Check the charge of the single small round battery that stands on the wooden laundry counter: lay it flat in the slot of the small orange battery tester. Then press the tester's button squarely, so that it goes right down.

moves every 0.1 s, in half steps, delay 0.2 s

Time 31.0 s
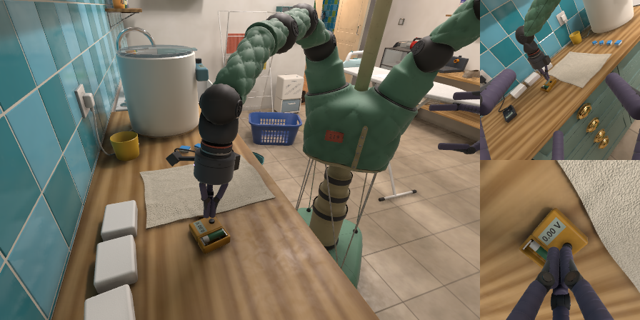C531 R481604359488598487471509595002e524519444 L597549371404513526526500596102e675476410

hold
R501506504
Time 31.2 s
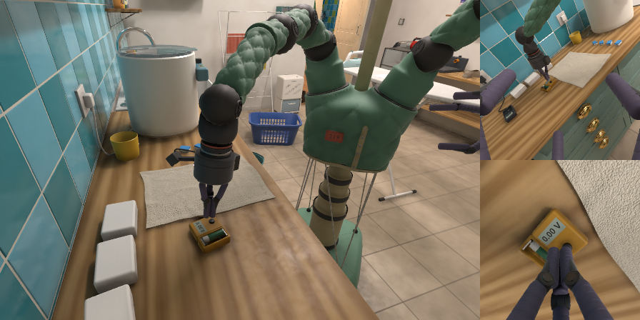C531 R481604359488599487471509595002e524519444 L597549371404513526526500596102e675476410

R501516504
R501522504
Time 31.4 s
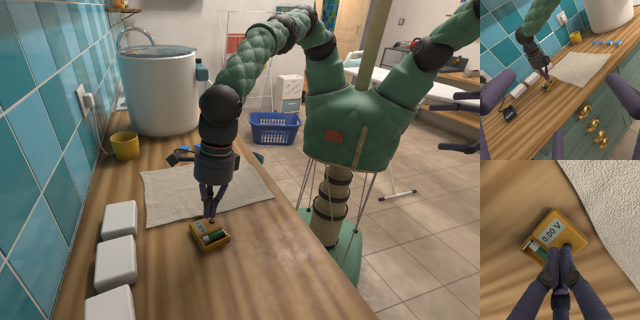C531 R481604359488598487471509595002e524519444 L597549371404513526526500596102e675476410

R501522504
R500516503
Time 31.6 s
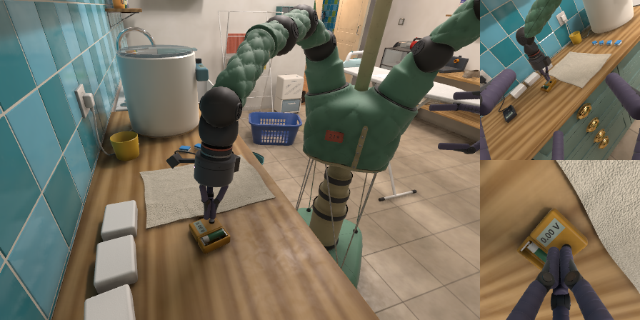C531 R481607359488599488471509595002e524521444 L597549371404513526526500596102e675476410

R501514504
R501508504
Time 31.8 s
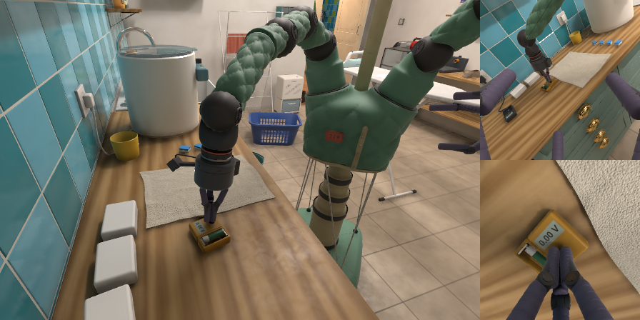C531 R481608359488599487471509595002e524522443 L597549370404513526526500596102e675476410

hold
R501490504500498500500
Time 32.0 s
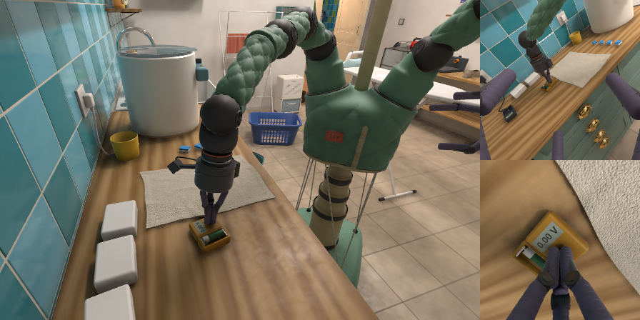C531 R481609359488598487471509595002e524522443 L597549371404513526526500596102e675476410

R501474504498498501540
R504446509493500507540
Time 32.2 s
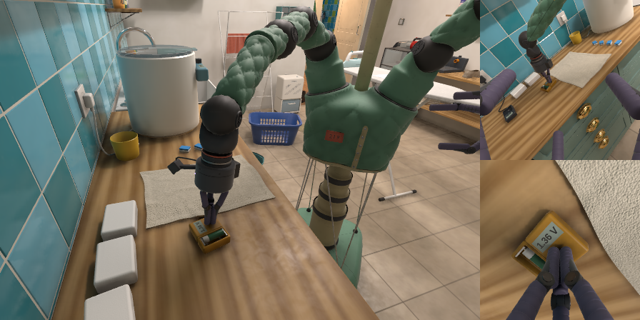C531 R481609359488598487471509595002e524522443 L597549371404513526526500596102e675476410

R509420513486500515540e501400536
R519398523478500521540e502362555
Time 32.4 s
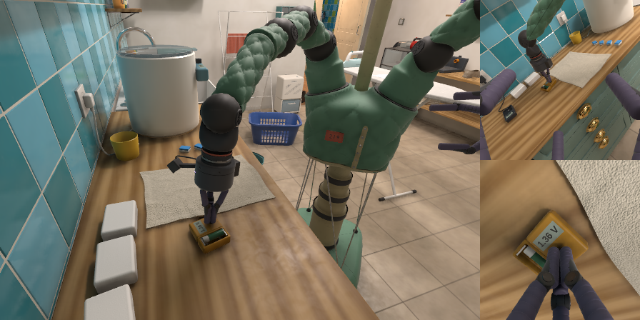C531 R482607360487598486471509595004e524519444 L597550370404513526526500596102e675476410

R529390531474500526540e509348569
R533402536474500523540e514372568
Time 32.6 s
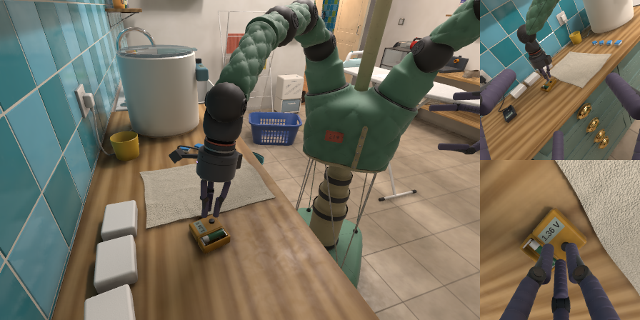C531 R482599361482596481470513595036e524508449 L597549370404513526526500596102e675476410

R530422533478500521534e517404559
R521452522e513446540
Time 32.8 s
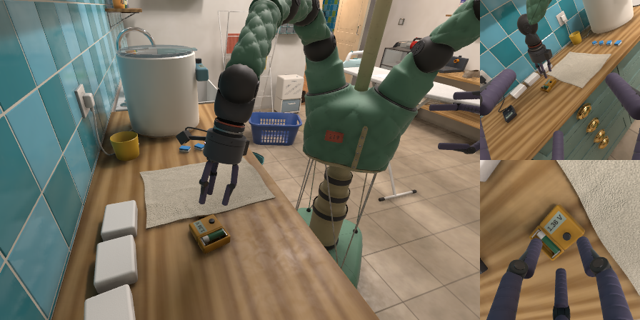C531 R485590363474593474469518593052e525495455 L597549371404512526526500596102e675476410

R511476512
R503490505
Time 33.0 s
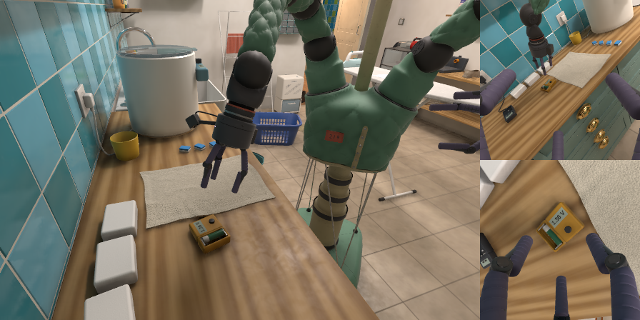C531 R487586366470590469468521592081e526489459 L597549371404512526526500596102e675476410

hold
hold
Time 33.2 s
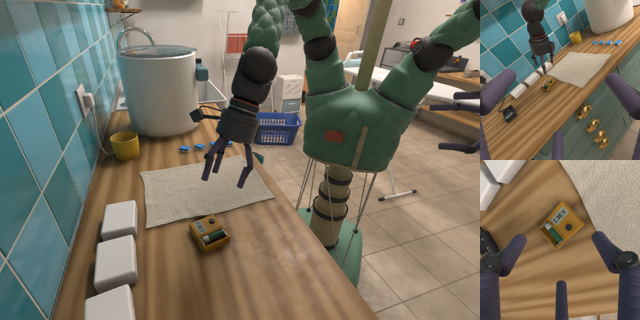C531 R488585366470590468468522592080e527488460 L597549371404513526526500596102e675476410

hold
hold
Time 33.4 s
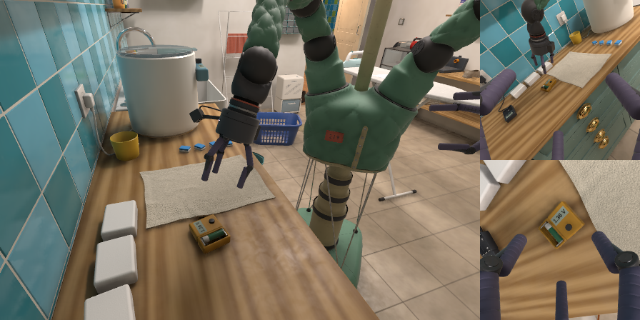C531 R488585366470590469468521592080e527488460 L597549370404513526526500596102e675476410

hold
hold
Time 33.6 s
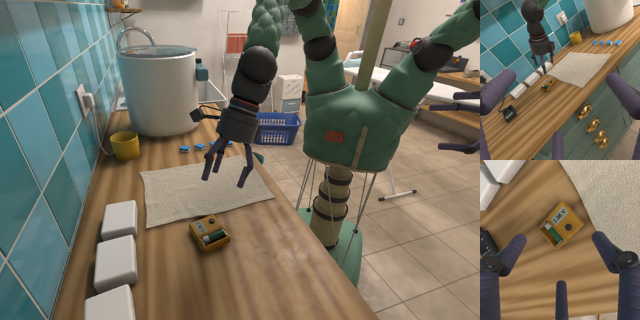C531 R488585366470590469468521592080e527488460 L597549371404513526526500596102e675476410

hold
hold
